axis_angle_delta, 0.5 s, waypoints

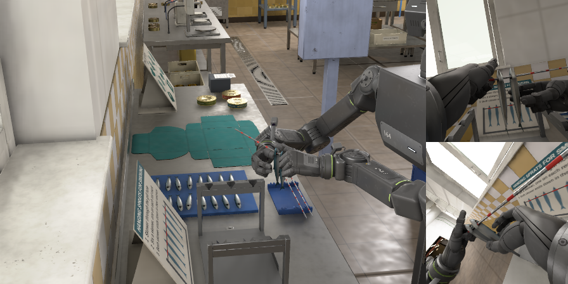R 493 -22 272, -20 98 3, 98 20 -8, 29, tips 13 19 105, 20 60 106, 6 60 105, -9 34 52, -18 33 47. L 507 14 284, 59 -60 -54, -74 -13 -67, 0, tips 46 -84 65, 19 -39 47, 4 -37 44, -10 -35 39, -24 -38 44. Base. Camera 1009 1180 890, -25 -89 -39, -96 28 -2

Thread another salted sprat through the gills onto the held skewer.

right position: 0.3 -1.5 -0.1; rotation: -0.44 -0.89 -0.14 0.2; gripper: 2.9; thumb: 0.0 -0.1 0.0; index: 0.0 0.0 0.0; middle: 0.0 0.0 0.0; ring: 0.0 0.0 0.3; little: 0.0 0.0 0.3
left position: -0.1 0.0 0.0; thumb: 0.0 0.0 0.0; index: 0.0 -0.1 0.0; middle: 0.0 -0.1 -0.1; ring: 0.0 -0.1 0.0; little: 0.0 0.0 0.0
base: 0.0 0.0 0.0
